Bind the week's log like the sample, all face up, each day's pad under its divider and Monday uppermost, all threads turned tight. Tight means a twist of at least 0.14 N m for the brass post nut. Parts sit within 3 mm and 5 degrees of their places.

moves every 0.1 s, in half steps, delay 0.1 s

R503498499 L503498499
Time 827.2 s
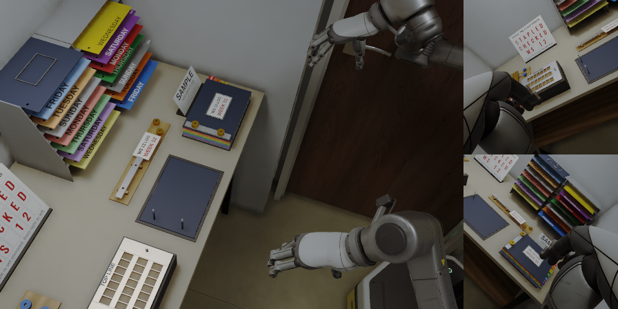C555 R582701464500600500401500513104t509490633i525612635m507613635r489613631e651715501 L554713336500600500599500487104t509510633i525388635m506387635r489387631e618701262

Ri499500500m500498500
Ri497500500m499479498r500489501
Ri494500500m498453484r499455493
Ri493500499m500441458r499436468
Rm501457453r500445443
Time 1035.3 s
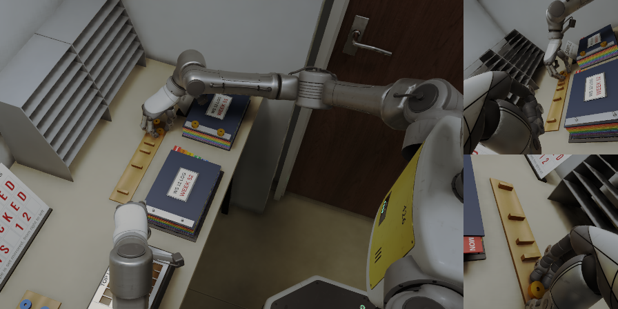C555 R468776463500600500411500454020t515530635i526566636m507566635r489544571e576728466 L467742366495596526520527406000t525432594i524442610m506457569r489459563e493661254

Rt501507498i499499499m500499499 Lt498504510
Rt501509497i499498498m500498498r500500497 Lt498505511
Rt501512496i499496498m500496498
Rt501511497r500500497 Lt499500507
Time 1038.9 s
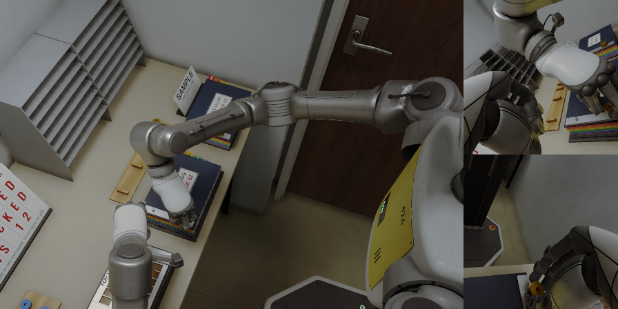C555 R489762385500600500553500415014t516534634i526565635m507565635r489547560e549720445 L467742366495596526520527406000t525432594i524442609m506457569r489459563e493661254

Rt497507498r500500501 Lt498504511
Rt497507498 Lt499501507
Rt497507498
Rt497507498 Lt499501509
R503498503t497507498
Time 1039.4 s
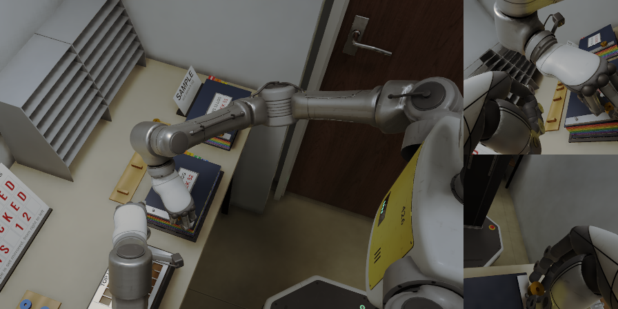C555 R489762385500600500552500415015t516534634i526565635m507565635r489547561e549720445 L467742366495596526520527406000t525432593i524442610m506457569r489459563e493661254

Rt497507498 Lt499501507
Rt497507498 Lt499502507
Rt497507498
Rt497507498 Lt499502508
R502502501t497507498
R504506502502502501500t497507498
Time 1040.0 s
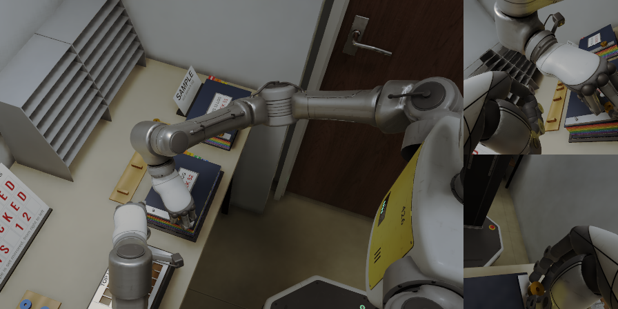C555 R489762385500600500552500415015t516534634i526565635m507565635r489547561e549720445 L467742366495596526520527406000t525432593i524442610m506457569r489459563e493661254

R504510502t497507498
R504510502t497507498
R502510501t497507498
R502508501t497507498
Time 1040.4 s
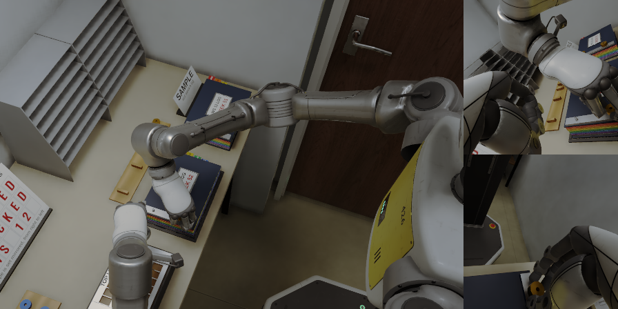C555 R489764385500600501552501414015t516534634i526565636m507565635r489547561e549721445 L467742366495596526520527406000t525432593i524442610m506457569r489459563e493661254

R502506501500510500500t497507498
R502502501500526500500t497507498
R504500502499550502500t497508498
R504500502499576502500t497509497i499495498m500497499e559548524
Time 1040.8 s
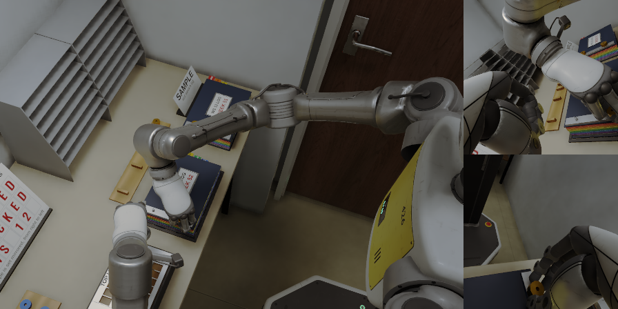C555 R489765385500600501544501410014t516534634i526565636m507565635r489547561e551723446 L467742366495596526520527406000t525432593i524442610m506457569r489459563e493661254

R504500502499592502500t497510497i499494498r500500499
R504500502499598502500t497511497m500496499
R504500502499598502500t497510497e572562499 Lt499502509
R504500500499598502500t497510497
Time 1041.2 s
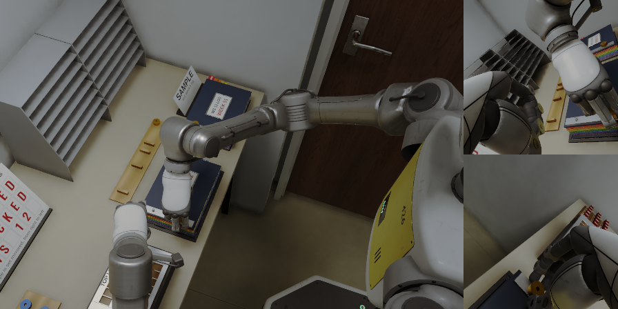C555 R489765386500600501476501403014t516535634i526565635m507565635r489547560e569737450 L467742366495596526520527406000t525432593i524442609m506457569r489459563e493662254

R504500500499598502500t497510497 Lt499503510
R504500500499598502500t496510497e551568439 Lt499501508
R504500500499598502500t496510497 Lt499501509
R503500497499598502500t496510497 Lt499504509
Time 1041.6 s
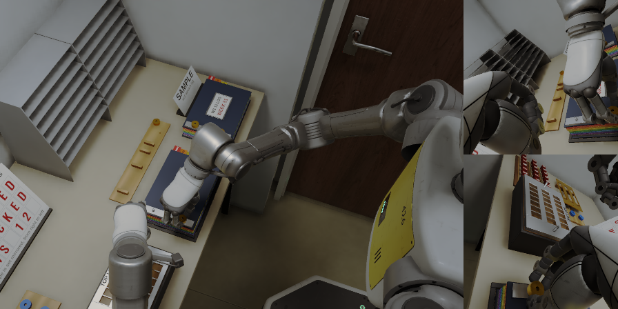C555 R490765386500600500424500435014t516535634i526565635m507565635r489547560e578747444 L467742366495596526520527406000t525432593i524442610m506457569r489459563e493662254

R503500497502598501500t496510497e513538412 Lt498505511
R503500497502598501500t496510497e490514440 Lt499501509
R503500497502588501500t496510497e471492477 Lt499501508
R503498497502566501500t496510497e461482499 Lt498504510
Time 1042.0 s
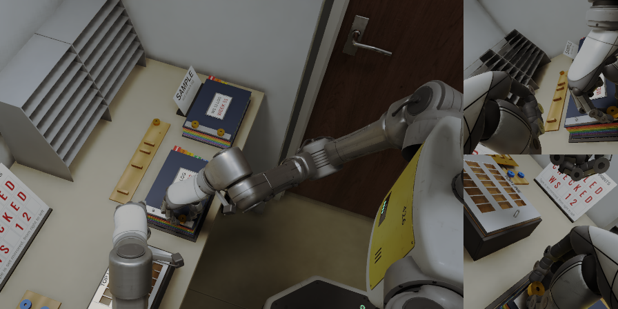C555 R490765385500600500400500500014t516535634i526565635m507565635r489547560e581755428 L467742366495596526520527406000t525432594i524442609m506457569r489459563e493661254

R503498499502540501500t496510497e468482504 Lt499501509
R503498499500518500500t496510497 Lt499502509
Rt496510497 Lt499504509
Rt496511497 Lt498505510
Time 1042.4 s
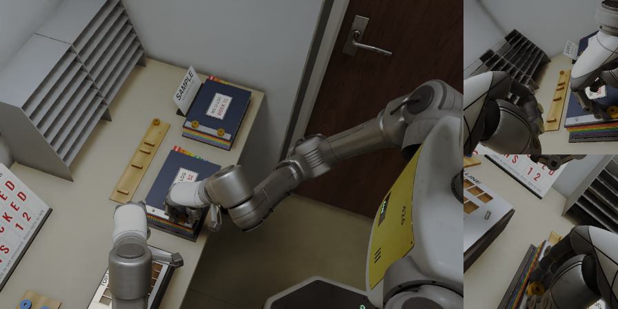C555 R490765385499600500406499533014t516534634i526565635m507565635r489547560e576753428 L467742366495596526520527406000t525431594i524442610m506457569r489459563e493661254

Rt496510497 Lt499501509
R503500499t498505498i499497499m500498499 Lt499501507
Rt500500499i500500501m500499500 Lt498505511
Rt500499500i500501500m500501500 Lt499501507
Rm500501500
Rt500499500i500501499m500501499 Lt499501510
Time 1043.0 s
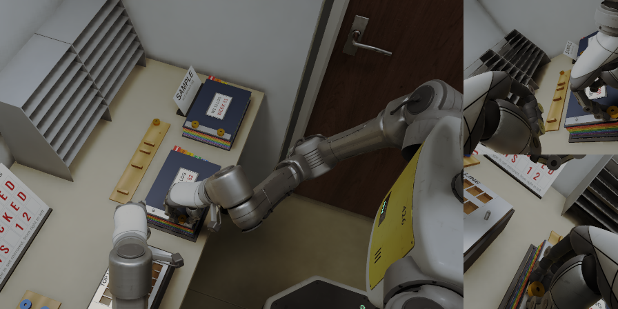C555 R490765385499600500406499533017t516533634i526566636m507566635r489547560e576753428 L467742366495596526520527406000t525432593i524442610m506457569r489459563e493661254

Rt500499500i500502500m500501500 Lt499502508
Rt499495500i500506500m500506500r500500501
Rt499492500i500507500m500509500r500498505
Rt499492500i500507500m500507500r500497507 Lt498504510
Rt499493500i500503500m500503500r500497507 Lt498504511
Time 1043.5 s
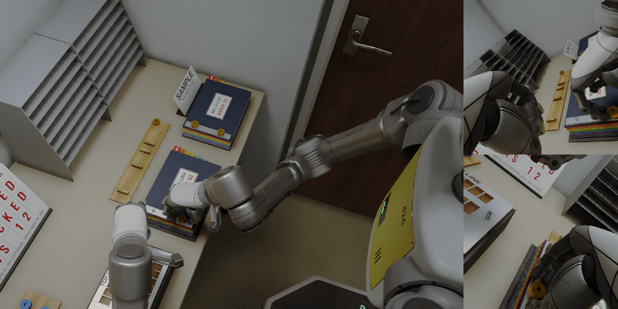C555 R490765385500600500406500533028t515528634i526572635m507573635r489545563e576753428 L467742366495596526520527406000t525432593i524442610m506457569r489459563e493661254

Rr500499506
Rt500500501r500500504
R501488503t500503500i499500500r500500503
R503468503t501504500
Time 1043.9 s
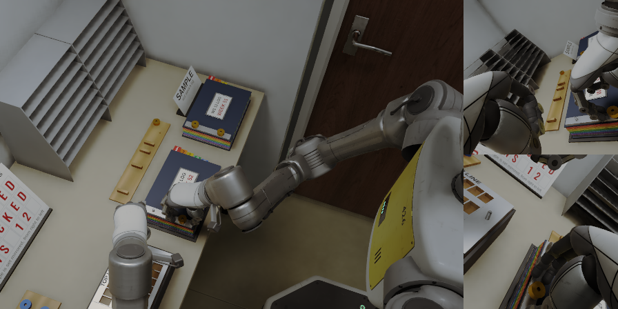C555 R490765385500600500406500533034t514523634i526574635m507574635r489543570e576753428 L467742366495596526520527406000t525432594i524442610m506457569r489459563e493661254

R497458518500496500500
R487462547500488500500
R478474580500478500500e500472574
R472488603500472500500e511466593
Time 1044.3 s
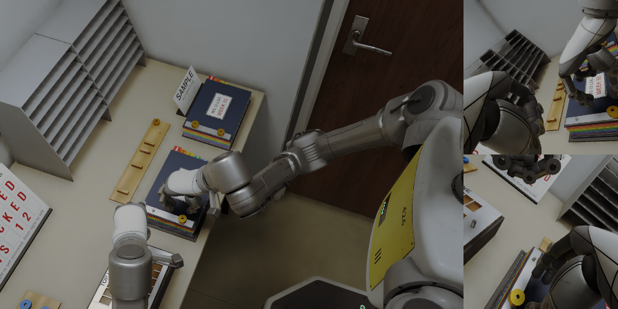C555 R488758391500600500404500528031t515527634i525574635m507574635r489543571e573750431 L467742366495596526520527406000t525432594i524442610m506457569r489459563e493661254

R469496617500470500500
R468498619499470502500
R466496618499468502500
R467496616499468502500
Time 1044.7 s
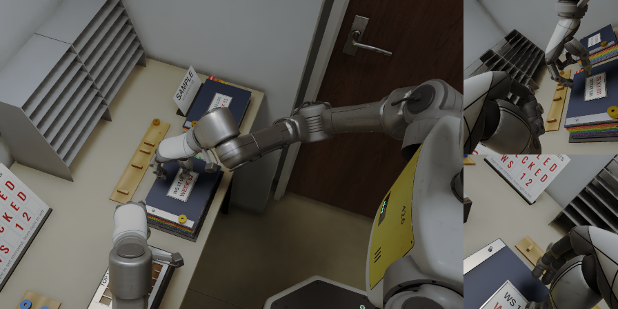C555 R481758415500600500400500506031t515527634i525574635m507574635r489543571e577743450 L467742366495596526520527406000t525432594i524442610m506457569r489459563e493662254

R466496618499470502500
R466498618499470502500 Lt499501509
R466498618500468500500 Lt499503509
R466498618502468501500 Lt499501509
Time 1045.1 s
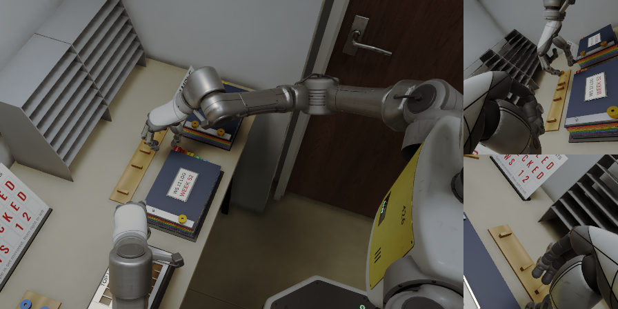C555 R474757440500600500402500482031t515527634i525574635m507574635r489543571e580732465 L467742366495596526520527406000t525432594i524442610m506457569r489459563e493661254

R467496616501470503500
R468498614499470502500 Lt499504509
R472506599499474502500 Lt498505510
R481522572501482503500 Lt499501509
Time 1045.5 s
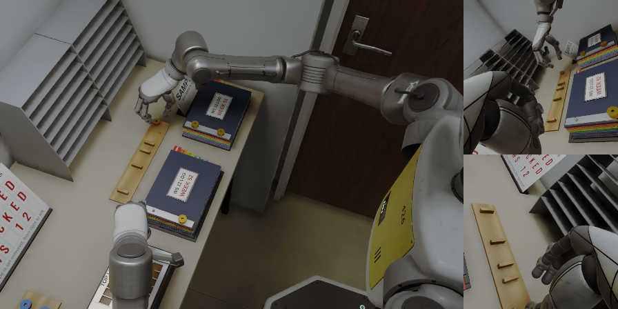C555 R466758464500600500408500461031t515527634i525574635m507574635r489543571e577719474 L467742366494596526520527406000t525432594i524442610m506457569r489459563e493661254

R490538539502490501500 Lt499502508
R498542516 Lt498504510
R501532503 Lt499501509
Lt499501510
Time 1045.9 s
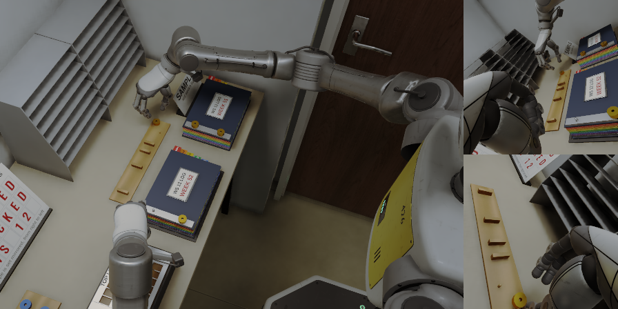C555 R464765472500600500411500455031t515527634i525574635m507574635r489543571e572716473 L467742366495596526520527406000t525432594i524442610m506457569r489459563e493661254

Lt499501507
R503498499 Lt499502507
hold
R503506499500498500500 Lt499502509
R503520497 Lt499502510
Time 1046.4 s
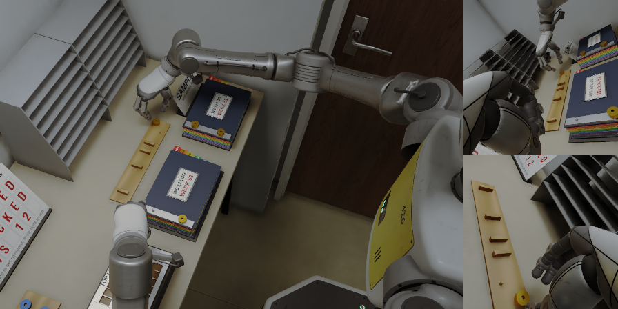C555 R464767472500600500411500455031t515527634i525574635m507574635r489543571e572717472 L467742366495596526520527406000t525432594i524442610m506457569r489459563e493661254

R503528497
R503530497
R503526499
R503522499 Lt499503508
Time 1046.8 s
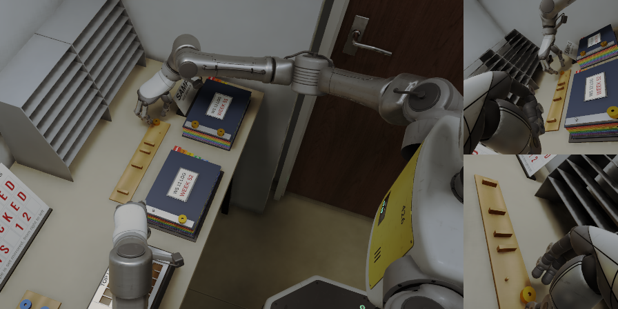C555 R464772472500600500411500454031t515527634i525574635m507574635r489543571e572719471 L467742366495596526520527406000t525432594i524442610m506457569r489459563e493661254

R503516499 Lt499503510
R503512497500500500500
R503508497
R503504499 Lt499504509
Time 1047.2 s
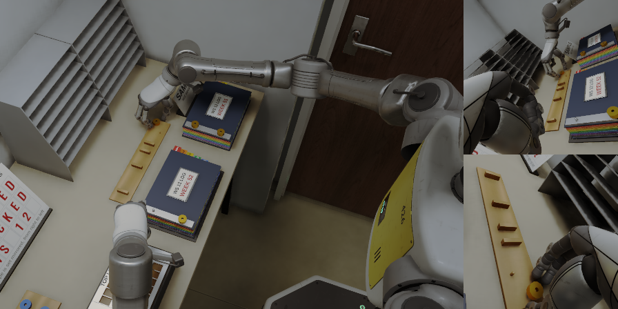C555 R465776472500600500411500454031t515527634i525574635m507574635r489543571e572721469 L467742366495596526520527406000t525432594i524442610m506457569r489459563e493661254

hold
Lt499501507
Ri501501500 Lt499502508
Rt500503500i501498500m500497500
Rt501506500i500495500m500494500 Lt498505510
Rt501509500i500491500m500491500 Lt499501508
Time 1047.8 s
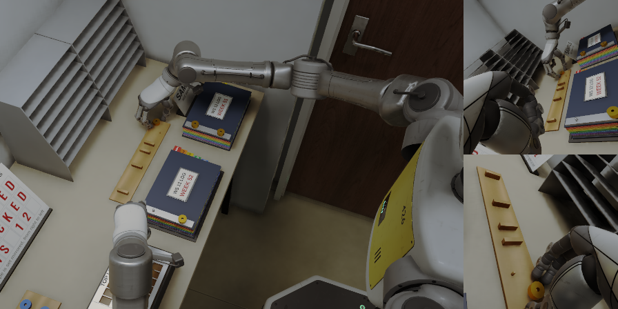C555 R464777472499600500411500454029t515528634i526573635m507573635r489543571e572721469 L467742366495596526520527406000t525432594i524442610m506457569r489459563e493661254

Rt500502500i500499500m500499500
Rt500506498i500499499m500500499r500500498 Lt499501507
Rt501509497i499499499m500499498r500500497
Rt501510497r500500497 Lt499502507
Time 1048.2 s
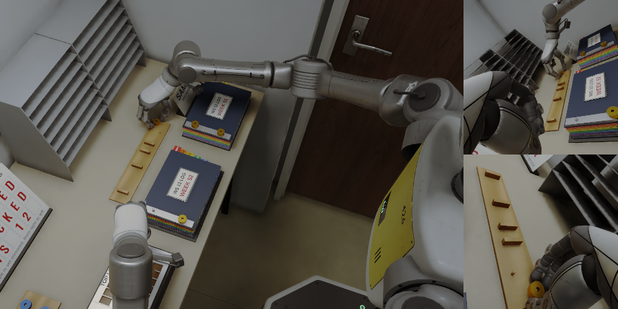C555 R465777472500600500411500454021t515531634i526569635m507569635r489543571e572721469 L467742366495596526520527406000t525431594i524442610m506457569r489459563e493661254

Rt500509498r500500497 Lt498505510
Rt500509498r500500497 Lt499501509
Rt500508498r500500497 Lt499502507
Rt500508498r500501497 Lt498505510
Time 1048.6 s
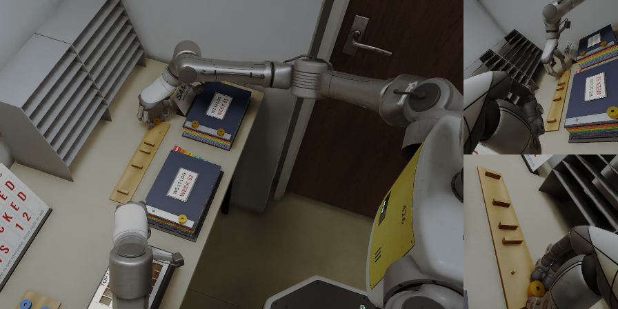C555 R465777472500600500411500454019t516533634i525569634m507567633r489543566e572721469 L467742366495596526520527406000t525432594i524442610m506457569r489459563e493661254

R502496496t500508498r500501497 Lt499501507
R502486496 Lt499501510
R502472496t500508498r500501497 Lt499502510
R502458496t500507498i500496499m500497500 Lt498504511
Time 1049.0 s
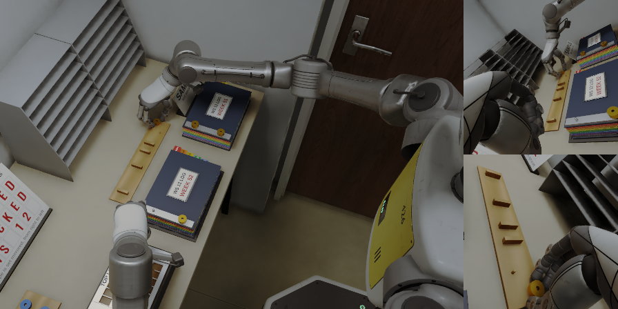C555 R465776472500600500411500454016t516535633i525568634m507567633r489544563e572721470 L467742366495596526520527406000t525432594i524442610m506457569r489459563e493661254

R503448493500498500500t500506499r500501498 Lt498505510
R503440488500494500500t500505499r500502499 Lt499502507
R503446467500480500500t500506498i499495499m499496499 Lt499502508
R504466437500464500500t500507498 Lt498504510
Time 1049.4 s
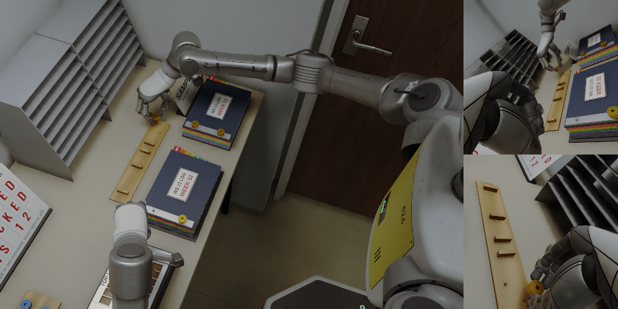C555 R465766471500600500412500452014t516536633i525568634m507566634r489546561e573718472 L467742366495596526520527406000t525432594i524442610m506457569r489459563e493661253

R507482414500450500500t500507498 Lt498504511
R509490404498444499500t500507498m500497499
R511492401498442499500t500507498 Lt499500507
R511492401498444499500t500507498 Lt499500509
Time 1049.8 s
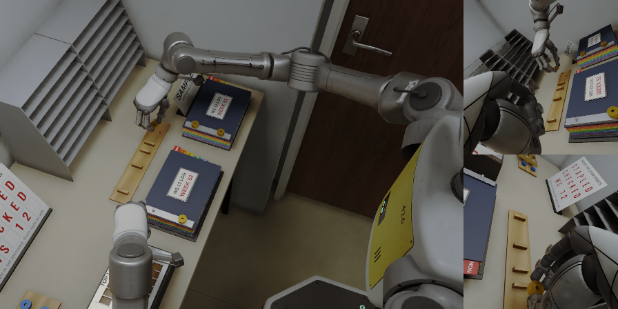C555 R466762452500600500436500423014t516536633i525568635m506565634r489547560e566715469 L467742366495596526520527406000t525433594i524442610m506457569r489459563e493661254

R509492400499442497500t500507498 Lt499501507
R509494400501442498500t500507498 Lt499501509
R509494400500442500500t499507498 Lt499503508
R511494401498442499500t499507498 Lt499502510
